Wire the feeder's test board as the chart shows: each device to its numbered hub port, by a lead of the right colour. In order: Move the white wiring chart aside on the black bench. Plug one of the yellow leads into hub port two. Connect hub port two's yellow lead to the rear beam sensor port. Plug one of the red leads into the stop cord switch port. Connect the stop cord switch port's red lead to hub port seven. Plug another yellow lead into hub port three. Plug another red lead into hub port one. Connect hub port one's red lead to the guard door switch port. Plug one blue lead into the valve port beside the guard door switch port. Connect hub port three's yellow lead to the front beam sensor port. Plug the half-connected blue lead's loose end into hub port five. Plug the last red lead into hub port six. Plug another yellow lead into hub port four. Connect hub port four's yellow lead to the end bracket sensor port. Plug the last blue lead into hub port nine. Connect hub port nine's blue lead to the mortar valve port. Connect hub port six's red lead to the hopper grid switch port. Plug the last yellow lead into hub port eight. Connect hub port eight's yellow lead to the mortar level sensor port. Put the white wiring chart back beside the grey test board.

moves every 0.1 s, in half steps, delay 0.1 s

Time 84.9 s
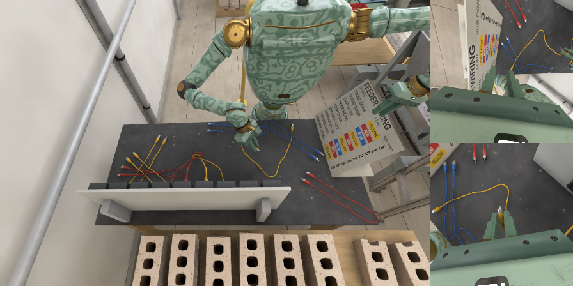C559 R528709364540587472441501419013e453673427 L640668377466594502406466505026e704611433

R397480442501558503500
R395480439502558501500
R397482442500558500500
R401488446497556501500
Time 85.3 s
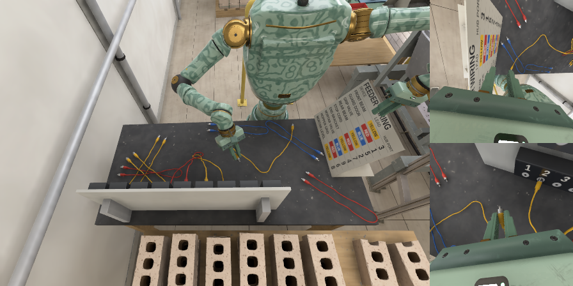C559 R506705352524588459413501451013e448668430 L640668377466594502406466505026e704611433

R408498451494552499500
R426524466484544497500
R444554478475536498500
R462572481470526500500
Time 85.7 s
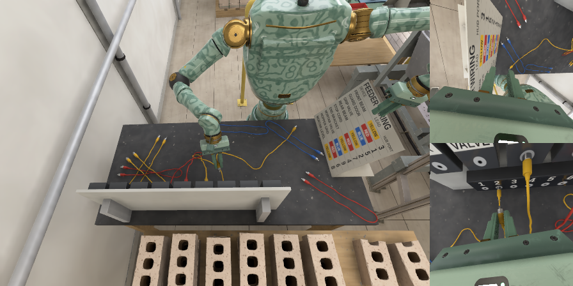C559 R487706342508585449401501486013e446666432 L640668377466594502406466505026e704611433

R477576477471516501500
R490568467480508500500
R497554457
R502536460496500500500
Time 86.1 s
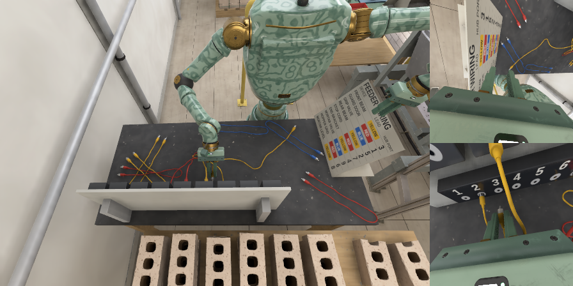C559 R481719337500576435400500500013e450675438 L640668377466594502406466505026e704611433

R504522471
hold
R503502497
hold
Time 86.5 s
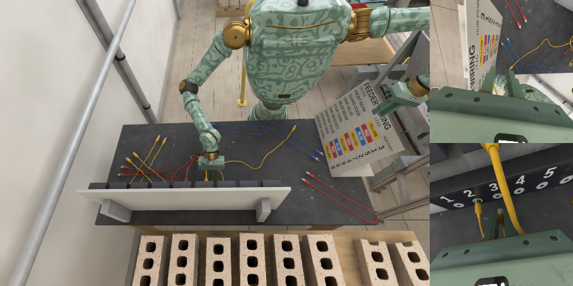C559 R481726330500574432400500501013e455679434 L640668377466594502406466505026e704611433

hold
hold
hold
hold
hold
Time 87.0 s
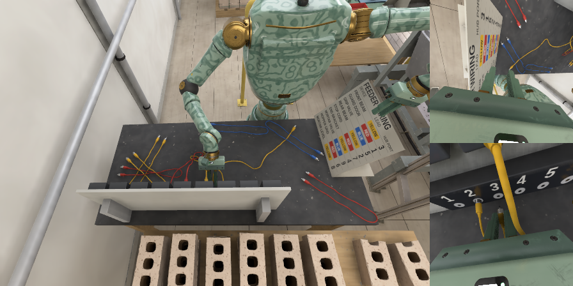C559 R482726330500573432400500500013e455679434 L640668377466594502406466505026e704611433

hold
hold
hold
R497500501
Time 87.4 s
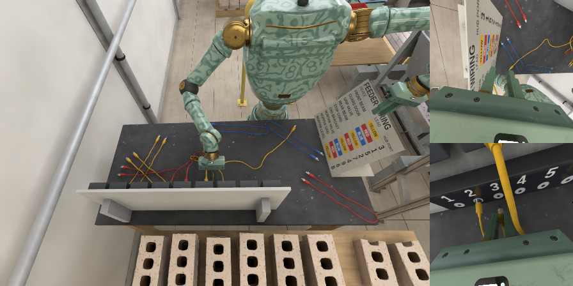C559 R482726330500574432400500500013e455679434 L640668377466594502406466505026e704611433

hold
hold
hold
R499498493502502501500
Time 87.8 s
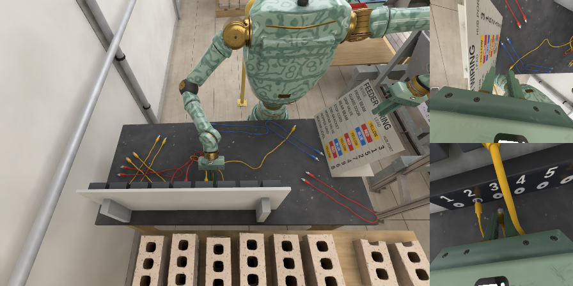C559 R481726330500574432400500500013e455679434 L640668377466594502406466505026e704611433

R500496485
R501496478
R500496476
R500498476
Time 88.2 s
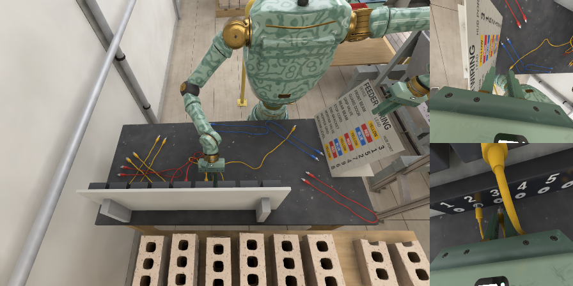C559 R481726327499574433400500501013e456679431 L640668377466594502406466505026e704611433

R500498476
R500498476
R500500470
R499502473
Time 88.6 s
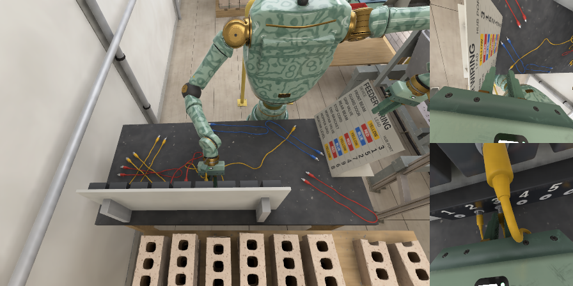C559 R481725323499574433400500501013e458679428 L640668378466594502406466505026e704611433

hold
hold
R498502484
R499502487
R499502493
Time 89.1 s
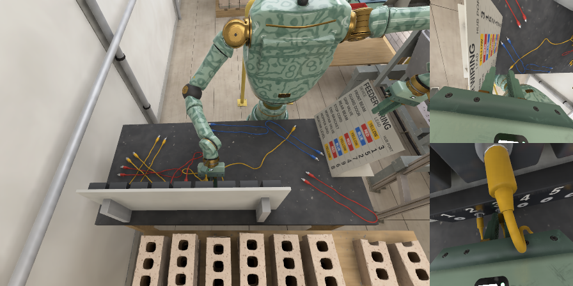C559 R481725322499575433400500501013e459679426 L640668378466594502406466505026e704611433

R500502500498500499513
hold
hold
R499498502
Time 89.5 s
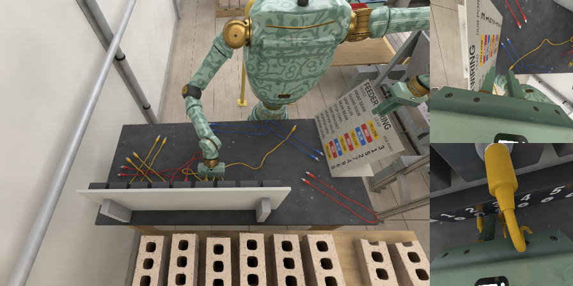C559 R481726321499574433400500501026e459679427 L641668377466594502406466505026e704611433

R500496504
R500490511
R499482522
R500470539
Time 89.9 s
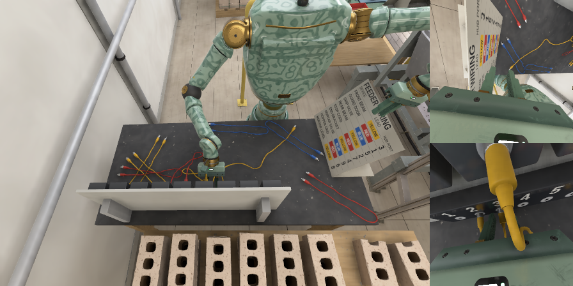C559 R481725322499574433400500501026e458679427 L640668377466594502406466505026e704611433

R501458559
R501450577503500499500
R502442581508498497500
R502428571518498493500
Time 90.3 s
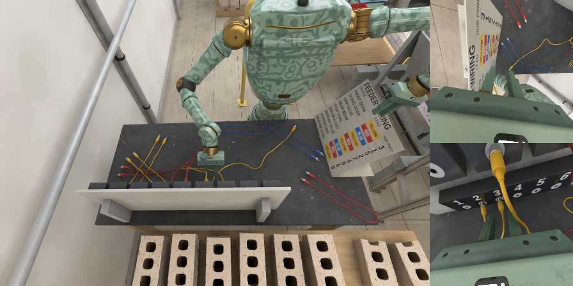C559 R481717334499574433400500501026e451675436 L640668377466594502406466505026e704611433

R502414555527498488500
R506404546535494485500
R512402547538492484500
R520404559537492481500
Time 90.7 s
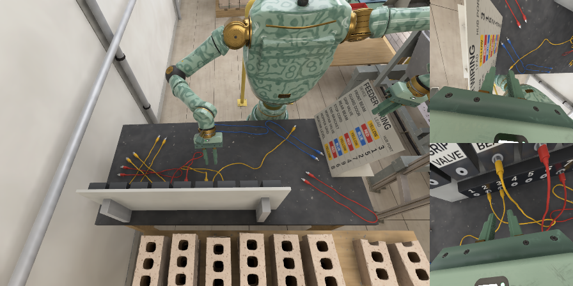C559 R482700346506584447400507500026e441661438 L640668377466594502406466505026e704611433

R529410574535490480500
R540418585535488480500
R547424588537488481500
R557434586541486481500
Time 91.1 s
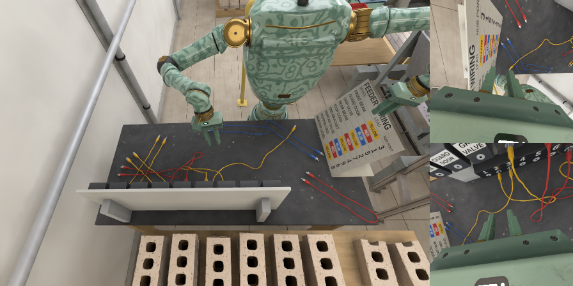C559 R486683358518592466402519498026e437647436 L640668377466594502406466505026e704611433

R557446579542484483500
R547460562534486487500
R531476540523490492500
R515488520513494495500
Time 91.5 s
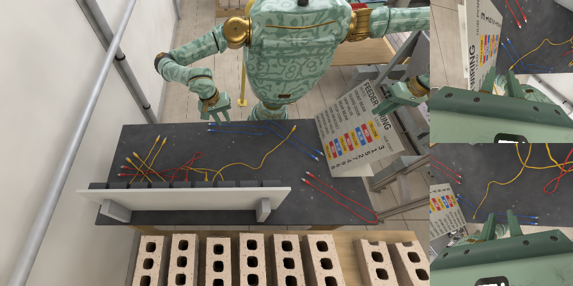C559 R498669376532595496405532495026e437641431 L641668377466594502406466505026e704611433

hold
hold
hold
B500496500
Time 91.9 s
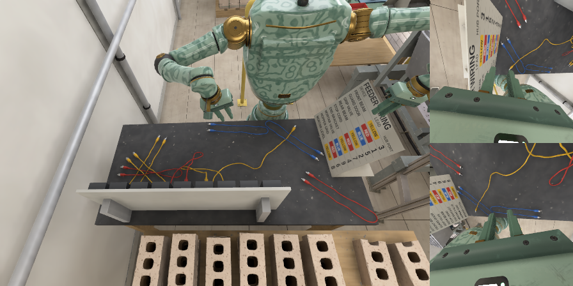C559 R499668378534594502406534495026e438641430 L640668377466594502406466505026e704611433

B501488500
B502477500
B502466499
B503457499
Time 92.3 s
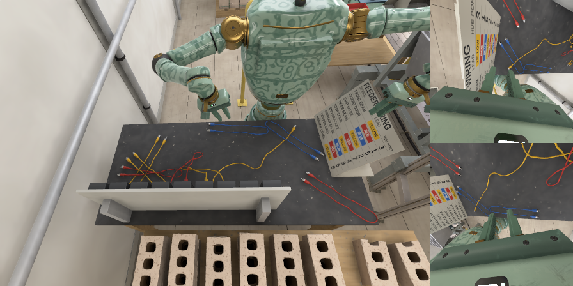C559 R495668378534594502406534495026e433641429 L636668377465594502406465505026e699611433

B504451500
B504447500
B503445500
B503446499
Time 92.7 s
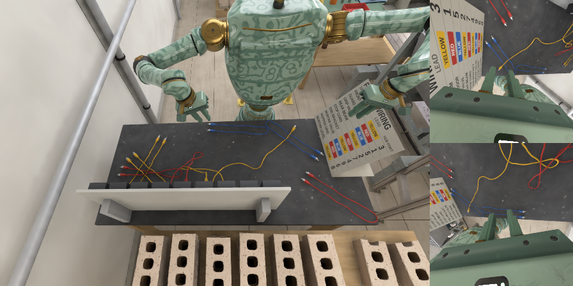C559 R475668376534594502406534495026e413641428 L616668375466594502406466505026e679611431

B504449499
B503456499
B502465500
B502475500
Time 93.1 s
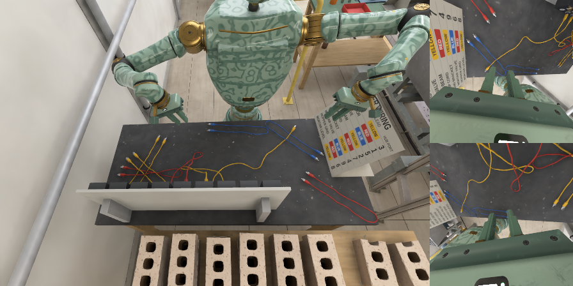C559 R453668375534594502406534495026e392641427 L594668374466594502406466505026e658611429

B501487500
hold
hold
R504498502
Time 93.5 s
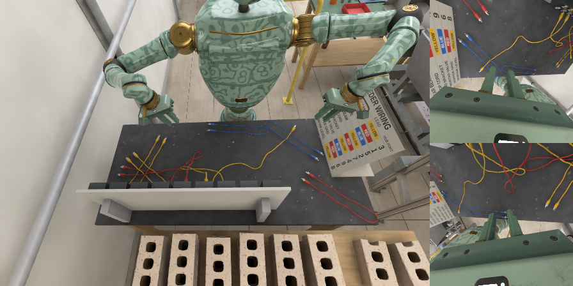C559 R446668375534594502406534495026e385641427 L587668373466594502406466505026e651611429

hold
hold
hold
hold
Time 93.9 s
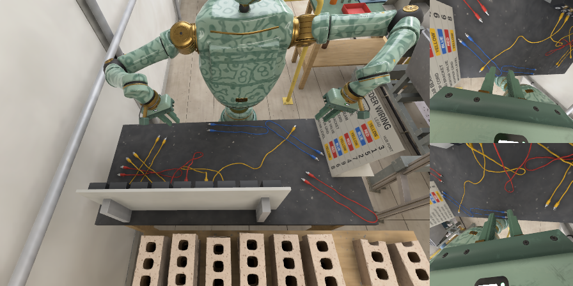C559 R447668375534594502406534495026e385641427 L587668373466594502406466505026e651611429

hold
hold
hold
L502500501
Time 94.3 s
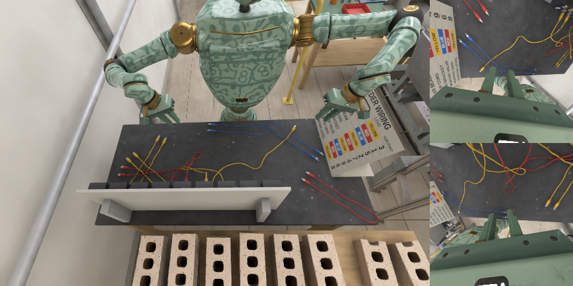C559 R447668375534594502406534495026e385641427 L588668373466594502406466505026e651611429

L509500500498500499500
L517498501496502498500
L525498502496502498500e505502518
L532500501494502498500e509502526
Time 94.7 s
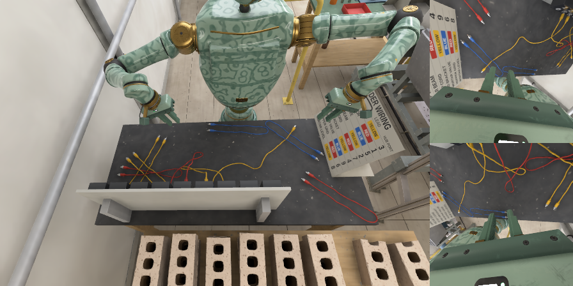C559 R447668375534594502406534495026e385641427 L590668373466594501406466507026e652612430

L537500501492504499500e508506527
L540502502492506499500e509510530
L542506503492506499500e511520531
L541508505492508499500e512526533
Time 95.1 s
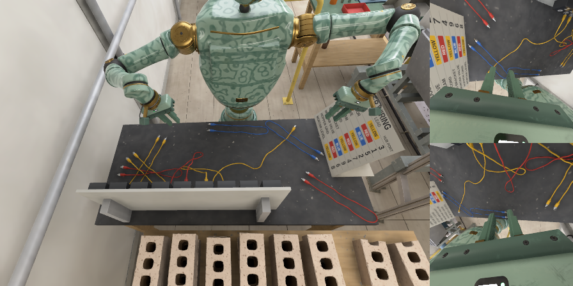C559 R447668375534594502406534495026e385641427 L598668374467594497406467511026e654613436

L538512508491512500500e509530530
L534514506490516502500e509538530
L526518505490518502500e506544522
L516522503489520504500e505546513
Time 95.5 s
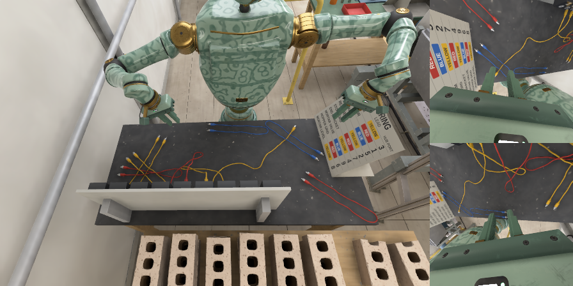C559 R447668375534594502406534495026e385641427 L605671374465593493408467523026e656620443

L504526500489526504500e502546510
Re501506498 L494528498488530503500e499552497
L483528493488534503500e497558488
L470524485485540504500e493556475
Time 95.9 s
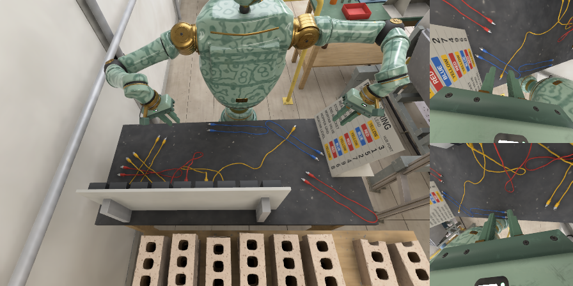C559 R447668375534594502406534495026e385642426 L606676374461592492415467541026e656631445

L461526485485544504500e489552465
L455518483485544500500e487540459
L450514479483546499500e484534452
L449510478484548497500e482526446
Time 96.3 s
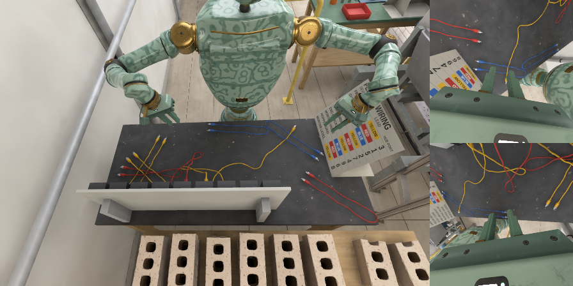C559 R447668375534594502406534495026e385641427 L597681371457590496434472570026e654641438

L450506479485546495500e481516444
L452500479483546493500e479506443
L456498481484544491500e480500446
L460494482485542489500e479492447
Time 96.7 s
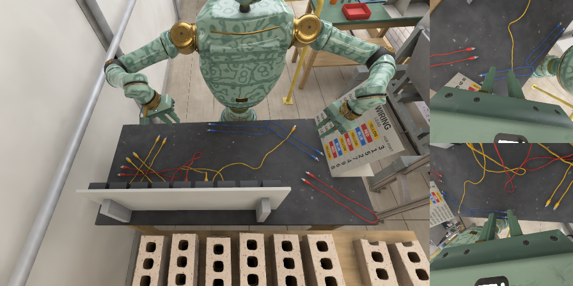C559 R447668375534594502406534495026e385642427 L587682366460592500462483591026e650645426

L463494484486538487500e481486453
L471494485488534488500e480486456
L477494488490530489500e483486464
L483494488491524490500e485486469
